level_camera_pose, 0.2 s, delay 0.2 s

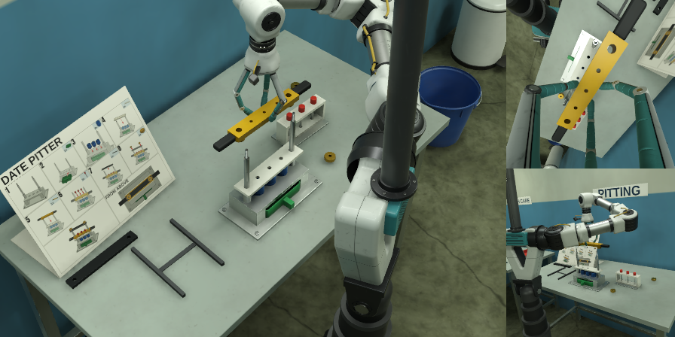R 19 1214 1310, 0 100 1, -72 -1 70, 42, tips 0 -33 199, 21 13 198, -21 13 199. Base. Camera 1503, 0 74 68, 100 0 0
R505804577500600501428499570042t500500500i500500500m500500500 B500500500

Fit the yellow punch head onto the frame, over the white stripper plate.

R509804572500600500427500568026t500515496i499490498m501489498
